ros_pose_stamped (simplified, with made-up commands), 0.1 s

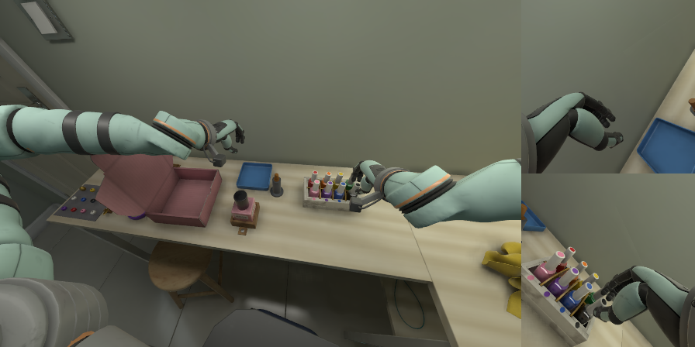R 528 -91 97, 23 5 -97, 95 21 23, 20, tips 12 22 105, 18 56 106, 4 55 106. L 531 240 160, 34 -6 -94, -93 14 -34, 20, tips 13 -23 105, 18 -56 106, 3 -55 105. Base. Head 19 36. Camera 197 30 472, 60 27 -75, 32 -94 -8
right_pose: {position: {x: 0.5276, y: -0.0909, z: 0.0972}, orientation: {x: 0.622, y: 0.774, z: 0.090, w: 0.076}}
right_gripper: {position: 0.0204}
right_thumb: {thumb_x: 0.0123, thumb_y: 0.0223, thumb_z: 0.1048}
right_index: {index_x: 0.0182, index_y: 0.0556, index_z: 0.1056}
right_middle: {middle_x: 0.0036, middle_y: 0.0552, middle_z: 0.1056}
left_pose: {position: {x: 0.5312, y: 0.2402, z: 0.1601}, orientation: {x: -0.642, y: 0.747, z: -0.134, w: 0.111}}
left_gripper: {position: 0.0201}
left_thumb: {thumb_x: 0.0132, thumb_y: -0.0230, thumb_z: 0.1047}
left_index: {index_x: 0.0182, index_y: -0.0561, index_z: 0.1057}
left_middle: {middle_x: 0.0030, middle_y: -0.0554, middle_z: 0.1052}
base: {forward: 0.0000, left: 0.0000, turn_left: 0.000}
head: {pan: 0.340, tilt: 0.630}

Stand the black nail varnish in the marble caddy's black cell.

right_pose: {position: {x: 0.5267, y: -0.0908, z: 0.1231}, orientation: {x: 0.620, y: 0.776, z: 0.090, w: 0.076}}
right_gripper: {position: 0.0210}
right_thumb: {thumb_x: 0.0124, thumb_y: 0.0221, thumb_z: 0.1049}
right_index: {index_x: 0.0182, index_y: 0.0562, index_z: 0.1057}
right_middle: {middle_x: 0.0037, middle_y: 0.0553, middle_z: 0.1055}
left_pose: {position: {x: 0.5308, y: 0.2401, z: 0.1604}, orientation: {x: -0.642, y: 0.747, z: -0.134, w: 0.112}}
left_thumb: {thumb_x: 0.0131, thumb_y: -0.0224, thumb_z: 0.1040}
left_index: {index_x: 0.0182, index_y: -0.0562, index_z: 0.1057}
left_middle: {middle_x: 0.0030, middle_y: -0.0557, middle_z: 0.1051}
base: {forward: -0.0001, left: 0.0001, turn_left: 0.000}
head: {pan: 0.338, tilt: 0.628}
